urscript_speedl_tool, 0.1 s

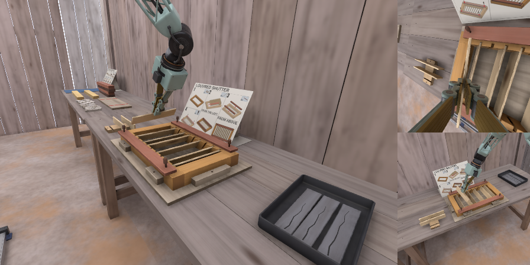R -184 221 897, -36 84 41, 59 54 -60, 6. Camera 388, 1 34 94, 100 -3 0

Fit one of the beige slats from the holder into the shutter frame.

speedl(in_tool([0.036, 0.156, 0.036, 0.10, 0.09, 0.22]), a=5)
rq_move(255)
